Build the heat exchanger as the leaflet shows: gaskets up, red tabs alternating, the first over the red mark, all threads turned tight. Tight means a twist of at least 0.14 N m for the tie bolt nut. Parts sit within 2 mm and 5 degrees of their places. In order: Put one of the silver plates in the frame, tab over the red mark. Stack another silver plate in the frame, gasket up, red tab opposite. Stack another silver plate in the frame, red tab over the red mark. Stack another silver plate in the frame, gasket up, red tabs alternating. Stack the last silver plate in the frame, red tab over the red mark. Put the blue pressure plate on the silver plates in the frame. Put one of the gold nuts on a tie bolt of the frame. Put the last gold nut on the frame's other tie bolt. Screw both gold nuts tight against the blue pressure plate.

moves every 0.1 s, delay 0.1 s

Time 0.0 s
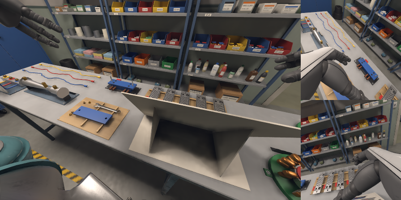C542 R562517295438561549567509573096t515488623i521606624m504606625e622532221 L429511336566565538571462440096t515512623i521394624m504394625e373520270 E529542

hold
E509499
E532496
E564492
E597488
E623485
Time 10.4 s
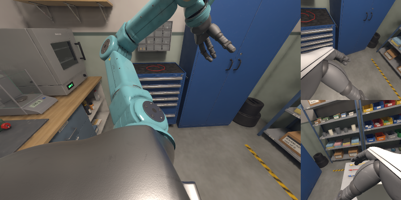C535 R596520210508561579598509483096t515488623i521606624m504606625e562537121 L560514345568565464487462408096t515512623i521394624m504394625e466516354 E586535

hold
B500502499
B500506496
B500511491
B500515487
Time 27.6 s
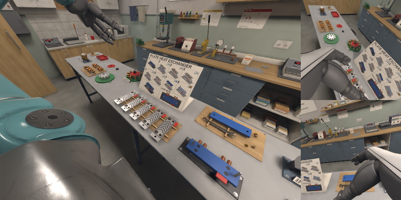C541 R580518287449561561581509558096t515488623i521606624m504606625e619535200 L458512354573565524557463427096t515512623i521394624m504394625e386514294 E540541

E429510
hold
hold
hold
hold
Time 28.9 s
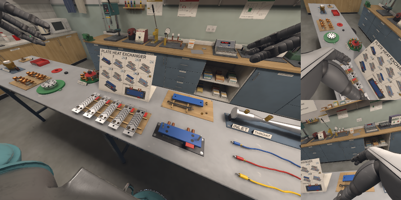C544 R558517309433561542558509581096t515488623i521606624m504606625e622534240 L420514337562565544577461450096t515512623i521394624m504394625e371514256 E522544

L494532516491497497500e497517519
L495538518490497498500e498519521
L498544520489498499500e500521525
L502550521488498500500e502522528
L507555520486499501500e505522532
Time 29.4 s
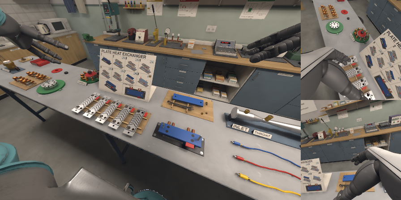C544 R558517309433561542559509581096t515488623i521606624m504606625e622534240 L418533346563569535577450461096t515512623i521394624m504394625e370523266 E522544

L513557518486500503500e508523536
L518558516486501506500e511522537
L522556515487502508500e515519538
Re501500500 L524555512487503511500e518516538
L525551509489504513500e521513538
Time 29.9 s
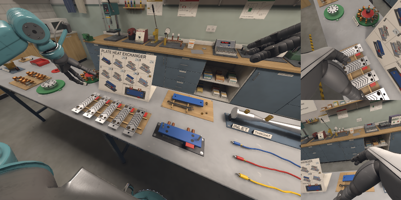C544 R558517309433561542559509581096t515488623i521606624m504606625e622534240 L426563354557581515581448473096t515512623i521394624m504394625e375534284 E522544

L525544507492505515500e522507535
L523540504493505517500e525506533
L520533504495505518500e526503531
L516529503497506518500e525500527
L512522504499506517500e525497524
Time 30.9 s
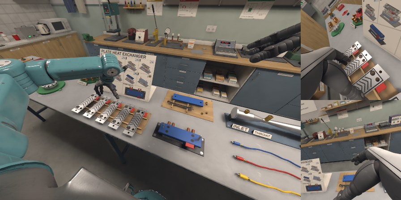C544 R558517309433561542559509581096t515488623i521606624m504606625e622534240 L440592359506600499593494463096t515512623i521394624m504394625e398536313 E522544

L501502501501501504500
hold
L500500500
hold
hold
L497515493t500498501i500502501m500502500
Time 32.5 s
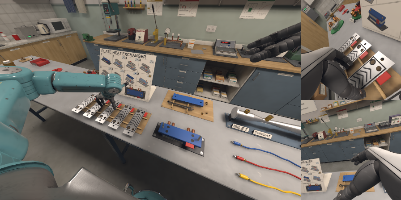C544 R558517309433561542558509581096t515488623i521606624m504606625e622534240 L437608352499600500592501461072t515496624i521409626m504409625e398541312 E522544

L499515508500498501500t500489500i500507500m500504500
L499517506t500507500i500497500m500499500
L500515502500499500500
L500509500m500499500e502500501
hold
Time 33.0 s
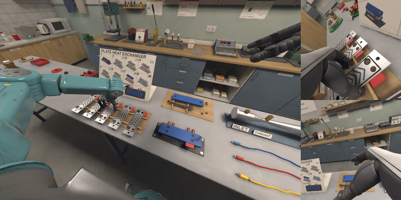C544 R558517309433561542558509581096t515488623i521606624m504606625e622534240 L437615355499600500593501463068t515493625i521411626m504411625e400544314 E522544

hold
hold
hold
L499501500501500500500
L499502499
hold
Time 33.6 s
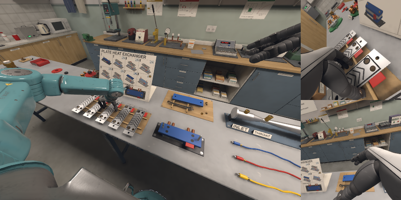C544 R558517309433561542558509581096t515488623i521606624m504606625e622534240 L437615355499600501593501463070t515495625i521411626m504411625e400543314 E522544

L500502500
L500503500
L500503500
L500502500
L500502500
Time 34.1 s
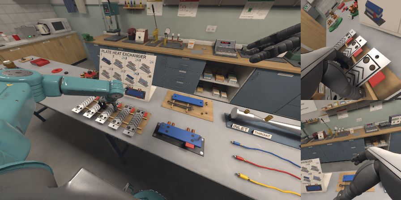C544 R558517309433561542558509581096t515488623i521606624m504606625e622534240 L436617355499600501593502463070t515495625i521411626m504411625e400544314 E522544

L500503500
L500500500
Lt500501499
hold
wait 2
Lt500500501
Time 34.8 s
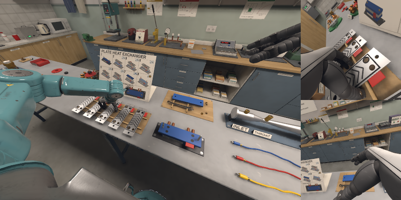C544 R558517309433561542558509581096t515488623i521606624m504606625e622534240 L436617355499600501593502463071t515496624i521411626m504411625e400544314 E522544

Lt500497501i500498500
L501498500t500491500i500504499m500506500
L501496500t500488500i500509499m500512500
L501496500t500489500i500510500m500512500
Lt500496500i500505500m500505500
Lt500502500i500505500m500499500
Lt500498500i500502500m500502500
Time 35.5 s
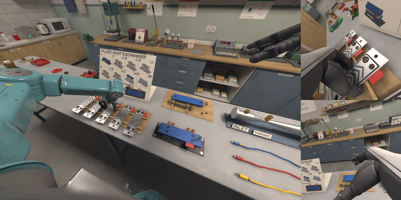C544 R558517309433561542558509581096t515488623i521606624m504606625e622534240 L437615355499600501593502463053t515487625i521419626m504420626e400544314 E522544

Lt500492499i500504500m500504499
Lt501485498i500506499m500506498
Lt501485498i500507499m500505499
Lt501485498i500509499m500507499
L500498500
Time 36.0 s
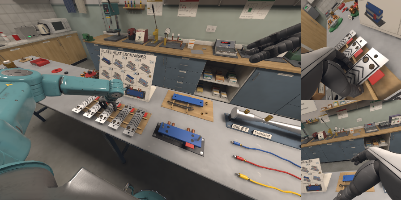C544 R558517309433561542558509581096t515488623i521606624m504606625e622534240 L437615355499600501593502463051t516486624i521420625m504420625e400544314 E522544

L500496500
L500489500499501500500t500486498
L501478500
L505465498501502499500
L511455494502505497500
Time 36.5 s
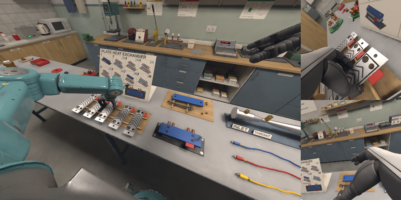C544 R558517309433561542558509581096t515488623i521606624m504606625e622534240 L437611355499600500593501462051t516486624i521420625m504420626e399542313 E522544

L519458490504510494500
L527469486505513492500
L532480483505515492500e497492498
L533486483505516492500e498493499
L534489483505517492500e502495501
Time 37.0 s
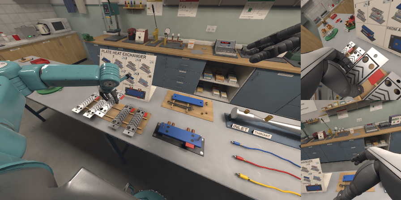C544 R558517309433561542558509581096t515488623i521606624m504606625e622534240 L448593349510599507584495446051t515487624i521420625m504421626e396537311 E522544

L535490483505517492500
L536491482504517493500
L537493482504518494500
L538495482503519496500
L540496482502519497500
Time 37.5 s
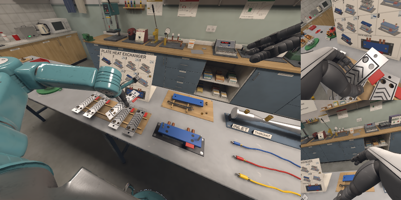C544 R558517309433561542558509581096t515488623i521606624m504606625e622534240 L467587340525596510562492422051t515487624i521420625m504421626e399535313 E522544

L540497482502519498500e523496514
L541499481502519499500e525496515
L541499482502519500500e530497514
L541500481501519501500e532498514
L540502481501519502500e534499513
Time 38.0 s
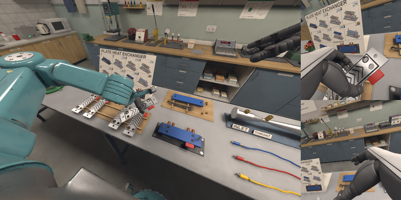C544 R558517309433561542558509581096t515488623i521606624m504606625e622534239 L489586330530595504531494405051t515487624i521420625m504421626e412534320 E522544

L540503482502519503500e536499512
L540502483502518504500e539497510
L539503482502518506500e541497508
L538504482503517507500e542497506
L537505483503517508500e543497503
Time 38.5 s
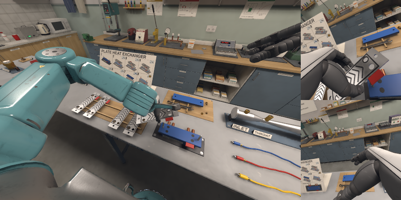C544 R558517309433561542559509581096t515488623i521606624m504606625e622534240 L510587320523597498498498400051t515487624i521420625m504421626e432533326 E522544

L537506483503517509500e545496500
L536506484503516509500e544496497
L533506485503515509500e540497495
L529507486503513508500e535498494
L521510490502510505500
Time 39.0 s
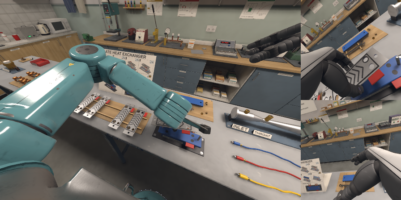C544 R558517309433561542559509581096t515488623i521606624m504606625e622534240 L528591311506600499468501405051t515487624i521420625m504421626e456531326 E522544

L512513495501505503500
L504511498501502501500
hold
hold
hold
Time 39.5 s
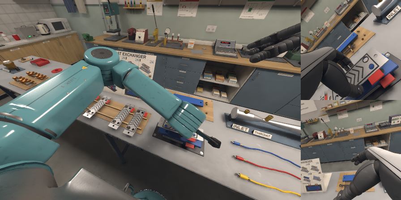C544 R558517309433561542558509581096t515488623i521606624m504606625e622534240 L534596308500600501459501409051t515487624i521420625m504421626e464533324 E522544

L505501500501500501500
L509502500502500503500
L508502500
hold
hold
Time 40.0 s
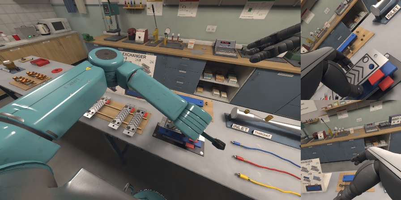C544 R558517309433561542559509581096t515488623i521606624m504606625e622534240 L537596308498600503459502409051t515487624i521420625m504421626e467533323 E522544

hold
L500501500
L500503500
L500505500
L500507500
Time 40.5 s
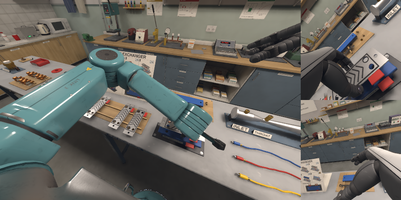C544 R558517309433561542558509581096t515488623i521606624m504606625e622534240 L537597308498600503459502409051t515487624i521420625m504421626e467534323 E522544

L500508500
L500508500501501500500
L500510500
L499513500500500500500
L499514500e502506499
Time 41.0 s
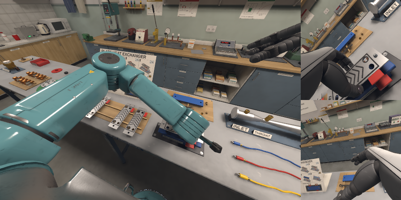C544 R558517309433561542558509581096t515488623i521606624m504606625e622534240 L537601308498600504459503409051t515487624i521420625m504421626e468536323 E522544

L500514500e504505498
L500511500
L500507500
L500503500
hold
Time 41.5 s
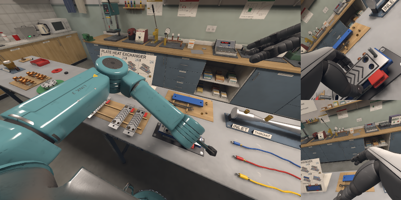C544 R558517309433561542558509581096t515488623i521606624m504606625e622534240 L537608309498600504459503409051t515487624i521420625m504421626e468539323 E522544

hold
Le498509500
L500501500e494524500
L500501500e491535499
Le491538497
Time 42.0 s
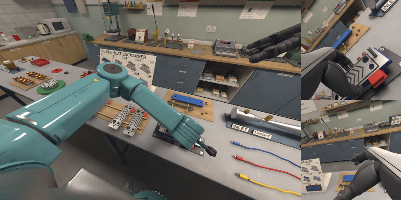C544 R558517310433561542558509581096t515488623i521606624m504606625e622534240 L537608309498600504459502409051t515487624i521421625m504421626e467544323 E522544

Le492538495
Le493538492
Lt500489499i499507499m500505499e494535490
Lt500496500i500503500m500502500
L500502500t500501500i500499500m500499500
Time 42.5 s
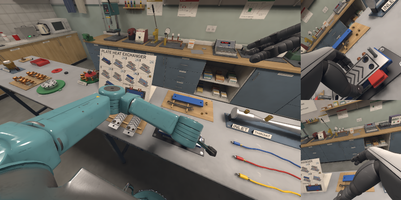C544 R558517309433561542558509581096t515488623i521606624m504606625e622534240 L537608309498600503459502409051t515487624i521420625m504421626e463563320 E522544

Lt500501500
Lt500501500i500498500m500498500
Lt500502500i500497500m500497500
Lt500505500i500495500m500494500
L500500500t500508500i500492500m500492500
Lt500506500i500494500
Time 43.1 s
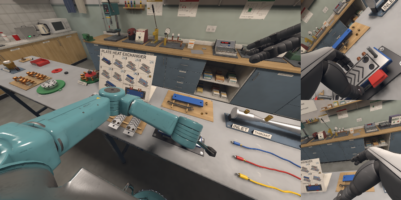C544 R558517309433561542558509581096t515488623i521606624m504606625e622534240 L537609309498600504459503409059t515490624i521417625m504417626e463565319 E522544

Lt500503500
hold
L500500500
hold
L500490500
L499477500500501500500
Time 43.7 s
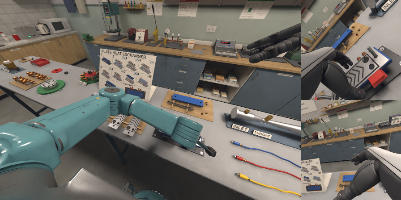C544 R558517309433561542558509581096t515488623i521606624m504606625e622534240 L537608309498600504459503409070t515496624i521411625m504410626e463565319 E522544

L495463502501504498500e494480509
L489458504502507495500e482477512
L484467507503511492500
L480483508504514490500
L478493509504515490500
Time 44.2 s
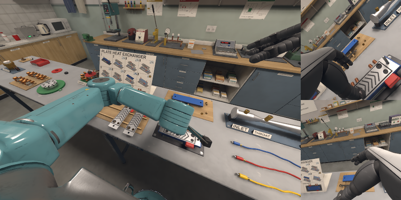C544 R558517310433561542558509581096t515488623i521606624m504606625e622534240 L532591311507599507448510415070t515496624i521411625m504410626e456557324 E522544

L477497508504515490500
L477498509504515491500e440506494
L476498509505516492500e439502489
L476498510505517494500
L475498510505518495500
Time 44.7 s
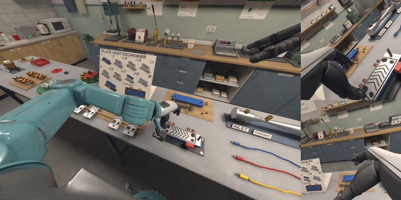C544 R558517309433561542558509581096t515488623i521606624m504606625e622534239 L520589315526596511429526434070t515496624i521411625m504410626e425558322 E522544

L475499510506518497500
L475499511507518499500
L476500511507517501500
L476500510506517502500
L476501510506518503500
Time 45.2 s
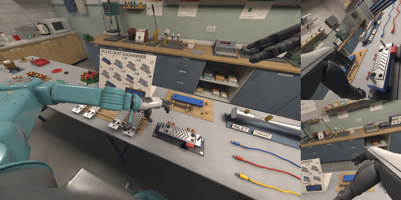C544 R558517309433561542558509581096t515488623i521606624m504606625e622534240 L507589321531594512413534464070t515496624i521411625m504410626e400550312 E522544

L476502511506518504500
L476503511505517505500
L477504511503517507500
L478505511502517508500
L479507510500518509500
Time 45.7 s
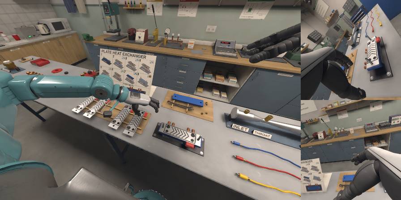C544 R558517309433561542558509581096t515488623i521606624m504606625e622534240 L495590327526596511404527495070t515496624i521411625m504410626e390542305 E522544

L480508509499517510500e504496504
L481509509498517510500e507496507
L482510509497516511500
L482511508497515511500
L485515507498513510500
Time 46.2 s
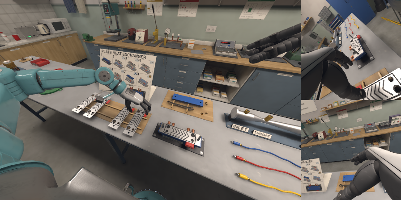C544 R558517310433561542558509581096t515488623i521606624m504606625e622534240 L484595332511599503403510524070t515496624i521411625m504410626e392540307 E522544

L487521506498511508500
L492523504499507505500
L497519502
L499511500500500501500
hold
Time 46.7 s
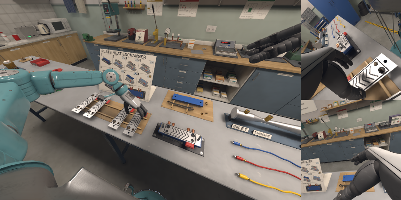C544 R558517310433561542559509581096t515488623i521606624m504606625e622534239 L479605334501600499407501536070t515496624i521411625m504410626e396543311 E522544

hold
hold
L501512499
L502524498
L502526498
L501519500
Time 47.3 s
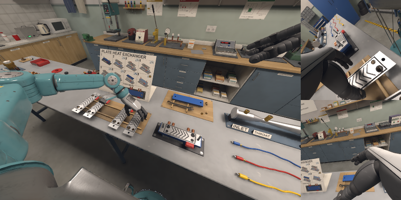C544 R558517310433561542558509581096t515488623i521606624m504606625e622534240 L479610333501600499407501536070t515496624i521411625m504410626e397545312 E522544

L500510500501500500500
hold
hold
hold
L499501500t500494500i500506500m500506500
L499501500499500500500t500488500i500512500m500511500
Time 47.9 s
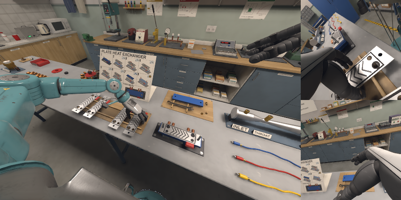C544 R558517310433561542558509581096t515488623i521606624m504606625e622534240 L479615333501600500407501536070t515496624i521411625m504410626e398547312 E522544

Lt500488500i500512500m500512500
Lt500497500i500502500m500501499
Lt500494500i500503500m500500499
Lt501488499i500506499m500501499
Lt501486498i500508499m500503499
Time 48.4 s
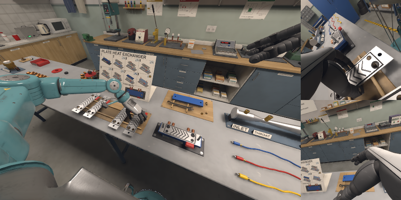C544 R558517310433561542558509581096t515488623i521606624m504606625e622534240 L479616333501600499407501536054t515488624i521419625m504418625e398547312 E522544

Lt501486498i499510499m500506499
Li499511499
L500499500
L500498500
L500494500i500510499
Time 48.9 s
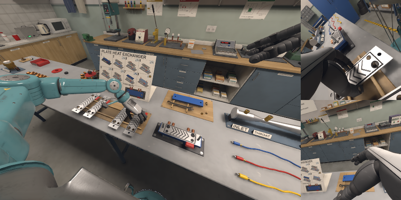C544 R558517310433561542558509581096t515488623i521606624m504606625e622534240 L479616333501600499407501536051t515486624i521420625m504420625e398547312 E522544

L500484500e497491499
L501473499500500499500e495487498
L504461498501497497500
L508455496501493495500
L512461494501489493500
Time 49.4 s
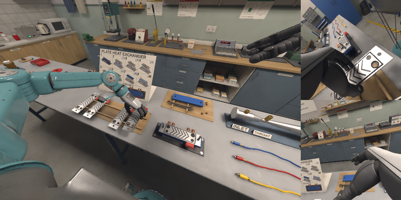C544 R558517309433561542558509581096t515488623i521606624m504606625e622534239 L480602333504600500406503533051t515486624i521420625m504420625e396542311 E522544

L516473492501486491500
L518483492502484490500
L518487492502484490500
L519489491501484490500
L520490490500484491500
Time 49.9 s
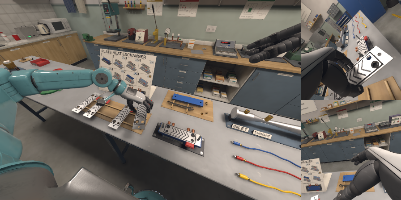C544 R558517310433561542558509581096t515488623i521606624m504606625e622534240 L489590329519598506402518508051t515486624i521420625m504420625e390540306 E522544

L520492490499483493500
L521494490497483493500
L522495490496483494500e510502509
L523496490495482495500e515505513
L523497490494482496500
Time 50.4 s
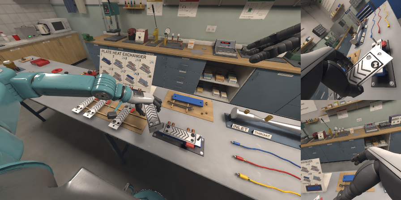C544 R558517310433561542558509581096t515488623i521606624m504606625e622534240 L501587323528595510407530478051t515486624i521420625m504420625e392540308 E522544

L523499491493482497500
L523500491493482498500
L523500491494482499500
L523501491494482500500
L524502491494482501500
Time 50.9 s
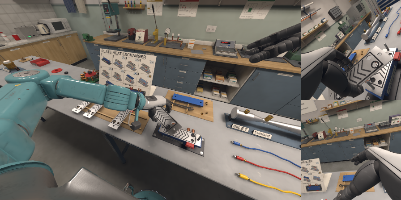C544 R558517309433561542559509581096t515488623i521606624m504606625e622534240 L513586318529595508421528446051t515486624i521420625m504420625e406546317 E522544

L523503491494483503500
L523504491495483505500e555502516
L522505491495483508500t500486498
L522505492496484509500
L521506492496485509500
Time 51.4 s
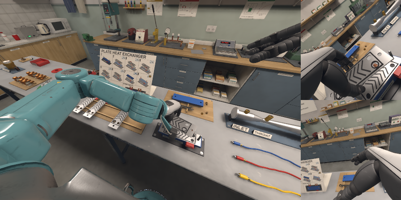C544 R558517309433561542559509581096t515488623i521606624m504606625e622534240 L524588314520598506438517423051t515486624i521420625m504420625e433549326 E522544

L520506492496485509500
L518507493496486509500
L516508494497489508500
L510511496498493505500
L504513498499497503500
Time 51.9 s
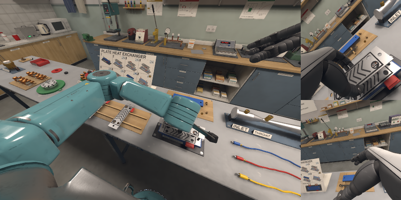C544 R558517309433561542559509581096t515488623i521606624m504606625e622534240 L534592310502600501459502409051t515486624i521420625m504420625e458550324 E522544

L501509499500499501500
hold
hold
hold
L500501500500500499500
L501504500
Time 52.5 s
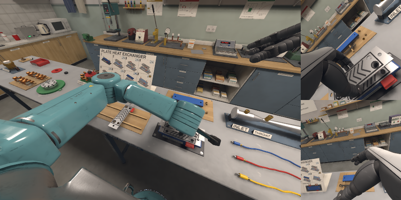C544 R558517309433561542558509581096t515488623i521606624m504606625e622534240 L534596309500600501461501408051t515486624i521420625m504420625e461552323 E522544

L501506500500499499500
L501507500
L501507499
L501507499
L500509500e499500500
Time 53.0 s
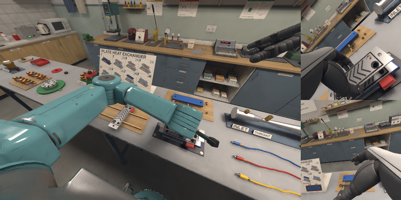C544 R558517309433561542558509581096t515488623i521606624m504606625e622534240 L535599309502600501462502408051t515486624i521420625m504420625e461554323 E522544

L500512500e499502499
L500513500
L500514500
L500512500
L500508500
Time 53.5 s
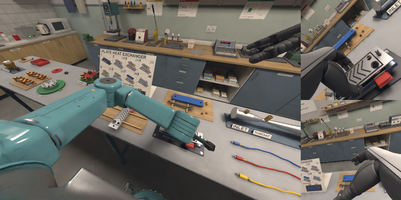C544 R558517310433561542558509581096t515488623i521606624m504606625e622534240 L535605309502600501462502408051t515486624i521420625m504420625e461557322 E522544

L500503500
hold
hold
Lt500493500i500505500m500502500
L500501500t500499500i500500501m500501500
Lt500501500i500499500m500499500
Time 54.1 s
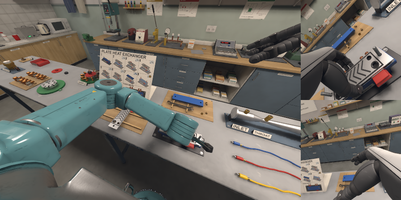C544 R558517310433561542558509581096t515488623i521606624m504606625e622534240 L535607309502600501462502408052t515487624i521420625m504419625e460558322 E522544

Lt500501500i500498500m500498500
Lt500502500i500498500m500497500
Lt500503500i500497500m500497500
Lt500508500i500493500m500493500
hold
Lt500505500
